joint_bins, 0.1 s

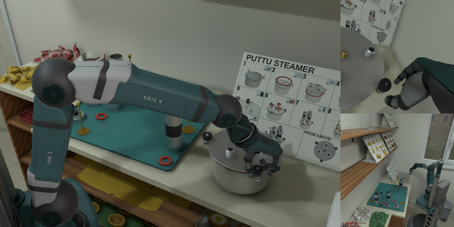R joints 20 6 106 32 0, 558 -170 138, 0 0 -100, 94 -35 -1, 20, tips 15 22 125, 15 71 125, 7 43 74. Torso joints 474. Base. Camera 60 -690 781, 35 75 -56, 90 -43 -2

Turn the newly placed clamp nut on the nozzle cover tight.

128 130 126 128 128 51 128 128 128 128 128 128 128 128 128 128 128 128 128
